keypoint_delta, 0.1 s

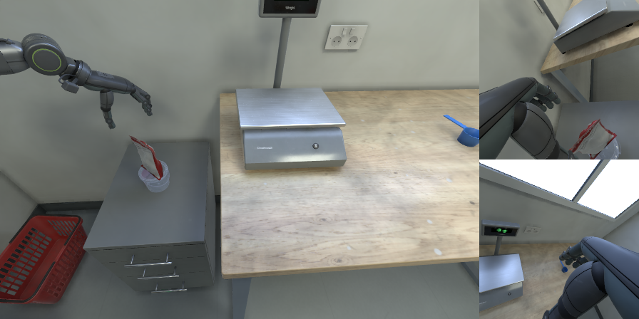R 202 -205 372, 0 100 0, 66 0 75, 114, tips 18 -13 147, 25 124 148, 5 125 149, -15 125 145, -33 123 122. L -346 404 588, 0 100 5, -78 3 -63, 100, tips 18 4 148, 26 -114 149, 4 -114 149, -15 -115 145, -32 -112 128. Camera 756, 1 71 70, 100 -2 0

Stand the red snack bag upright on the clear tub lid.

R500500500499500501499500501 L500493501504499502497499497t500499500i500500500m500500500r500500500l499497498
